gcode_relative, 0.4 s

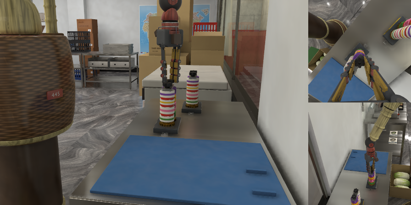R 429 356 192, 0 0 -100, 40 92 0, 32. Base. Camera 935 -570 361, -51 82 -25, 85 53 0

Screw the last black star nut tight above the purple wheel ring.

G91 G1 X-0.5 Y0.9 Z-0.1 A0.0 B-0.1 C-45.9 S0.0
